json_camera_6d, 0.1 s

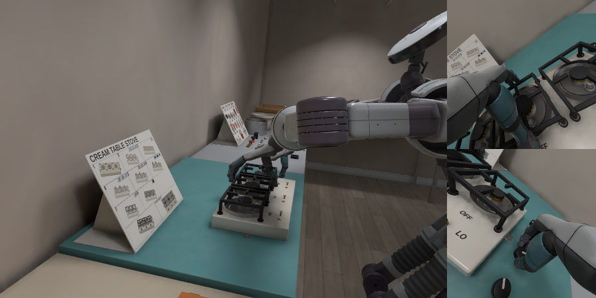R 243 134 1655, -8 97 24, -99 -9 5, 28, tips 21 33 154, 30 82 156, 6 81 155. L 115 126 1351, -9 97 23, 97 14 -22, 119, tips 25 27 144, 31 -142 146, 6 -142 148. Base. Camera 532, 8 -97 -24
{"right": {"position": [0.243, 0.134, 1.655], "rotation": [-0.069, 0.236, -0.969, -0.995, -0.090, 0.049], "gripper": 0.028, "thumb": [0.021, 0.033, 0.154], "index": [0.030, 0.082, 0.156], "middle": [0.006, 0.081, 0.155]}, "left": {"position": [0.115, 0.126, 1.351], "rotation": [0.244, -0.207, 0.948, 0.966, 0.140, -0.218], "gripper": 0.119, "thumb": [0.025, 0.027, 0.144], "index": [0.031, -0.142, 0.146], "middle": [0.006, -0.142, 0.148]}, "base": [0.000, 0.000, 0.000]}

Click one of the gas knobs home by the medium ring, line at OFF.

{"right": {"position": [0.243, 0.135, 1.655], "rotation": [-0.069, 0.236, -0.969, -0.995, -0.090, 0.049], "gripper": 0.013, "thumb": [0.022, 0.040, 0.152], "index": [0.030, 0.074, 0.154], "middle": [0.006, 0.079, 0.154]}, "left": {"position": [0.115, 0.122, 1.350], "rotation": [0.244, -0.207, 0.948, 0.966, 0.141, -0.218], "gripper": 0.119, "thumb": [0.021, 0.027, 0.144], "index": [0.030, -0.138, 0.148], "middle": [0.006, -0.138, 0.150]}, "base": [0.000, 0.000, 0.000]}
